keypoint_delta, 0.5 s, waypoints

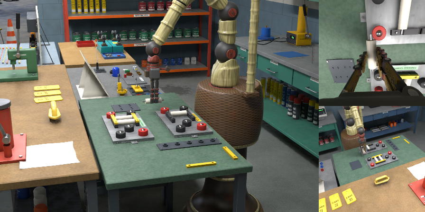R -34 744 2434, -1 100 1, 25 1 -97, 27. Base. Camera 832, 0 31 95, 100 0 0

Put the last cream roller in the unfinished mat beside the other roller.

R633504386504501489500500504 B500500500
